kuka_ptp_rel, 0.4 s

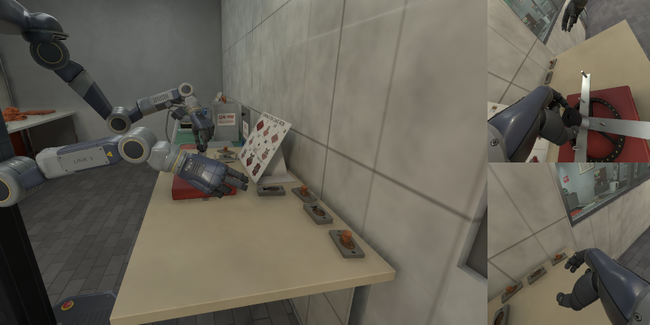R joints 3 15 5 87 3 -39 63, 639 -238 200, 65 49 -57, 60 -80 0, 51, tips 15 14 124, 24 79 125, 6 79 125, -10 41 66, -21 39 60. L joints 23 40 -21 69 47 -88 -59, 572 191 177, 1 0 -100, -49 87 -1, 20, tips 15 -23 124, 16 -72 125, 6 -45 63, -10 -43 56, -22 -42 51. Torso joints 701. Base. Camera 554 -804 443, 18 93 -33, 98 -19 0

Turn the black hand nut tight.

R: PTP_REL {A1 -0.01, A2 -0.14, A3 0.00, A4 0.27, A5 -0.01, A6 -0.07, A7 0.03}
R: GRIP(50.4)
L: PTP_REL {A1 -3.11, A2 11.92, A3 -3.15, A4 -19.75, A5 8.33, A6 -10.26, A7 -28.47}
L: GRIP(24.1)
L: SET_thumb({thumb_x 0.2, thumb_y 16.5, thumb_z 3.1})
L: SET_index({index_x -1.4, index_y -18.2, index_z 3.5})
